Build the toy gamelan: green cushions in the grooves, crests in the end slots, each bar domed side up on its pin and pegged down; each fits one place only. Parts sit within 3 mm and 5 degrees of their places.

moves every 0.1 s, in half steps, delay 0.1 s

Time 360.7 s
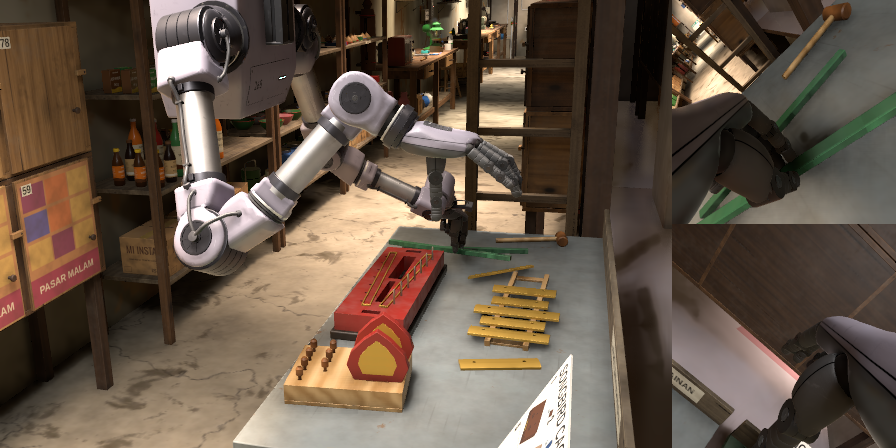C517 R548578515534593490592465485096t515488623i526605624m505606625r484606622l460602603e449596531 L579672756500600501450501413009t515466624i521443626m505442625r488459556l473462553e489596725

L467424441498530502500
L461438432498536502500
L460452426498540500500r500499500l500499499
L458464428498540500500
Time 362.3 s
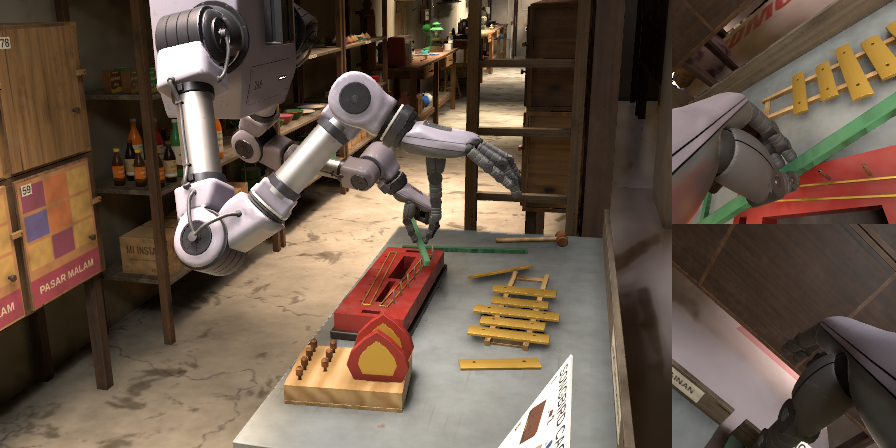C517 R547578515534593490592465485096t515488623i526605624m505606625r484606622l460602603e449596532 L546651697500600501400500505009t515466624i521443626m505442625r488457556l472460551e444593723

L458516426500540500500
L459526430500538500500
L463538434498536500500
L473546452498526502500
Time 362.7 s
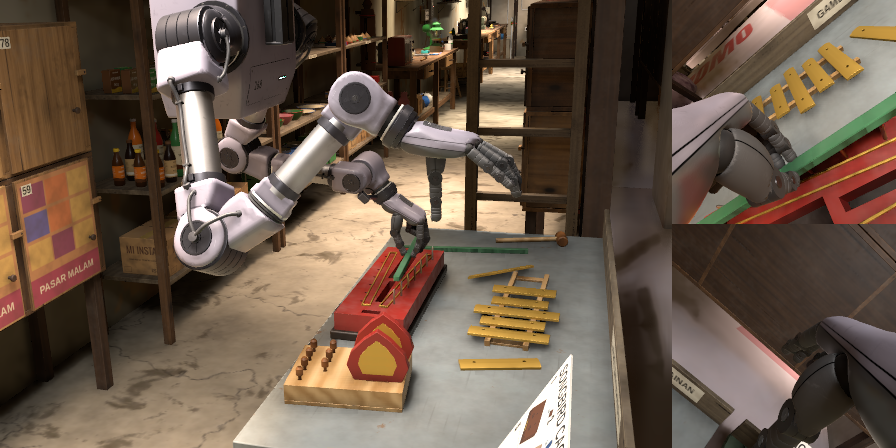C517 R547578515534593490592465485096t515488623i526605624m505606625r484606622l460602603e449596532 L539655684501600501404501529009t515466624i521443626m505442625r488457556l472460551e438595711

L485550476498514502500
L497538492
L500518500
L500504500500500500500
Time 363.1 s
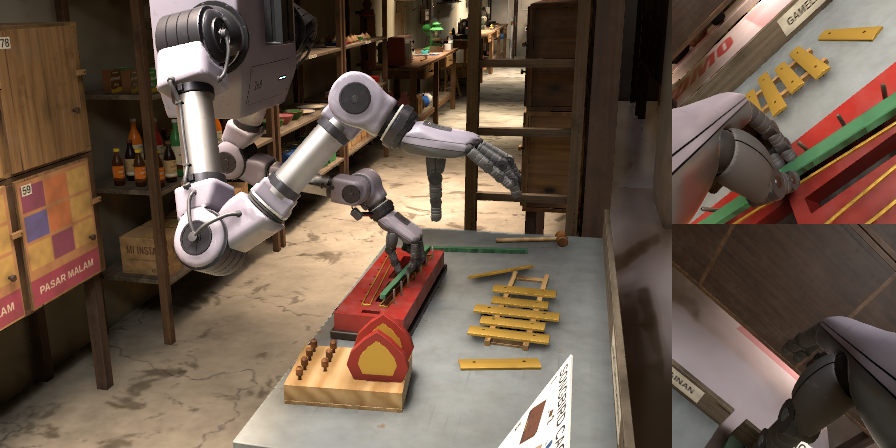C517 R547578515534593490592465485096t515488623i526605624m505606625r484606622l460602603e449596532 L536664679500600500407500538009t515466624i521443626m505442625r488457556l472460551e437597703

hold
hold
L500502502496500491500
L498504502492500481500
L494506503492500477500
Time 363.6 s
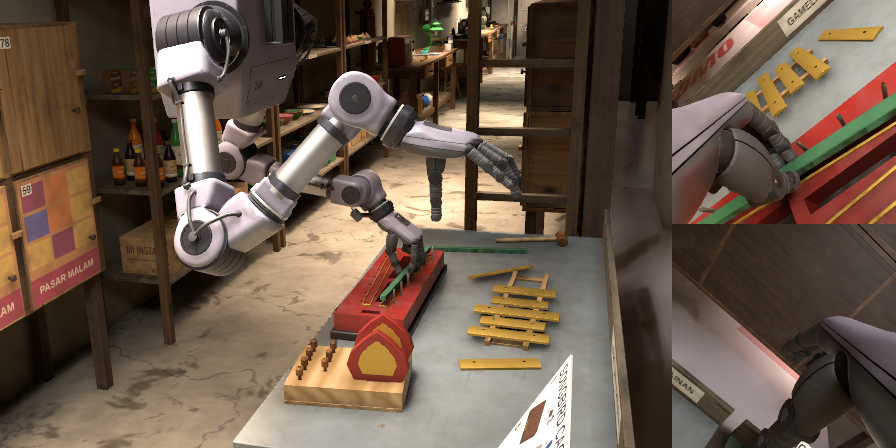C517 R548578515534593490592464485096t515488623i526605624m505606625r484606622l460602603e449596531 L536664679504600499408504538009t515466624i521443626m505442625r488457556l472460551e435596704

L494506503489500476500
L496508503489500474500
L492510503489500476500
L494508501493500485500
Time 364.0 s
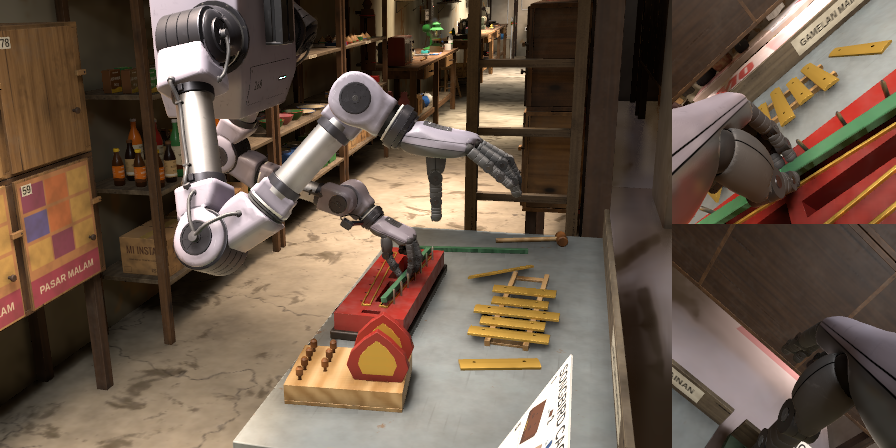C517 R547578515534593490592465485096t515488623i526605624m505606625r484606622l460602603e449596531 L536665680522597492410523537009t515466624i521443626m505442625r488457556l472460551e430593706

L498506500
L500504502500500498500
L498504502
L494504501
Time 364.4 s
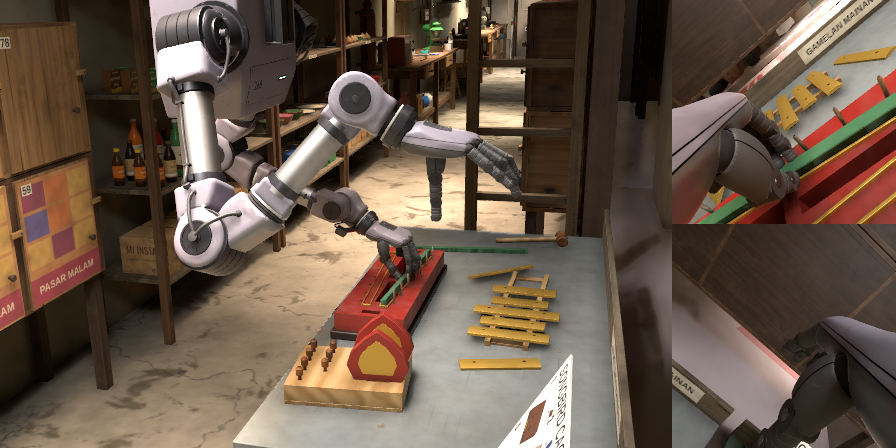C517 R548578515534593490592464485096t515488623i526605624m505606625r484606622l460602603e449596531 L536666680527596490411528537009t515466624i521443626m505442625r488457556l472460551e430593706

L496502501500500502500
L500500500504500511500
L506500499510500521500
L509500496511500526500
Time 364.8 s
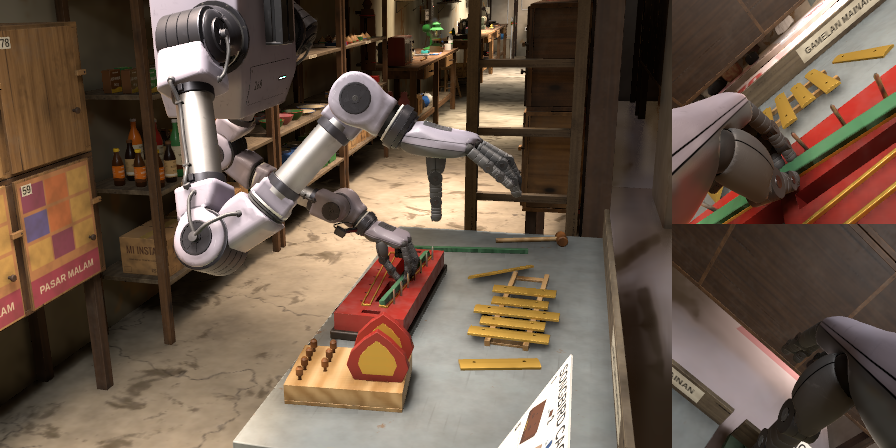C517 R547578515534593490592465485096t515488623i526605624m505606625r484606622l460602603e449596532 L535667680522597492410523537009t515466624i521442626m505442625r488457556l472460551e431594706

L509502496511498524500
L508500497507500517500
L502502498503500508500
hold
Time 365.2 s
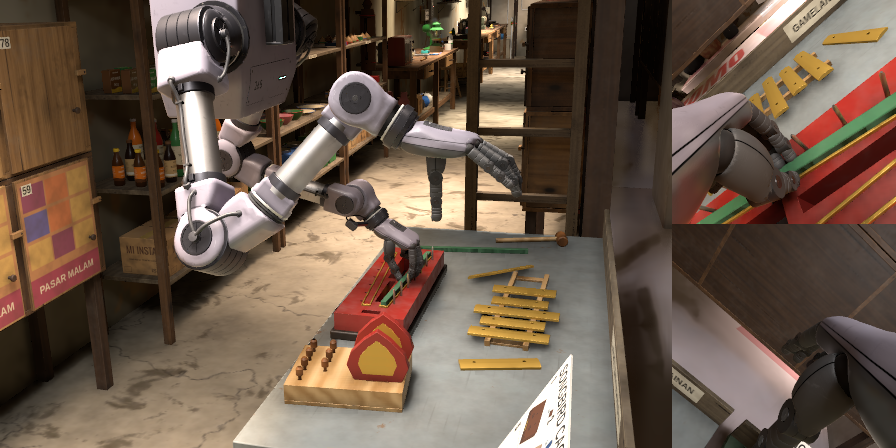C517 R548578515534593490592464485096t515488623i526605624m505606625r484606622l460602603e449596532 L536667679508600497408508538009t515466624i521442626m505442625r488457556l472460551e435596704

L500500500
hold
hold
L500502500t501492498i500505499m500503499
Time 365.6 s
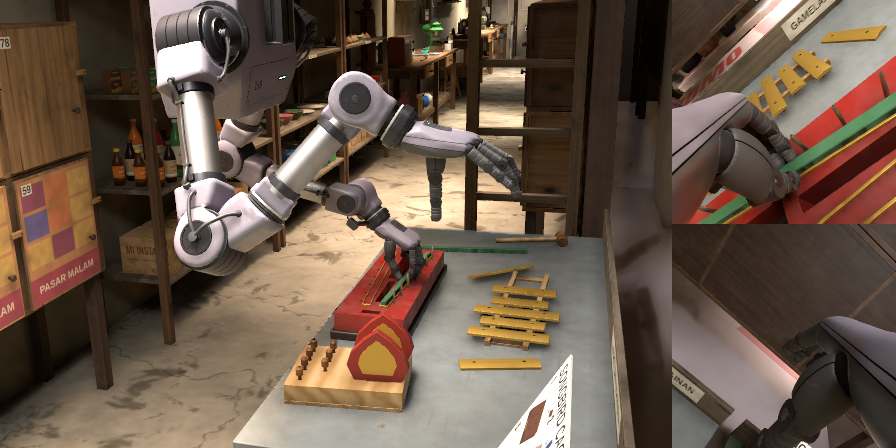C517 R547578515534593490592465485096t515488623i526605624m505606625r484606622l460602603e449596532 L536667679507600498408508538009t515466624i521442626m505442625r488457556l472460551e435597703

Lt500499500i500501500m500501500
Lt500501500i500499500m500499500
hold
Lt500501500i500499500m500499500
Li500499500m500499500
Lt500504500i500496500m500496500
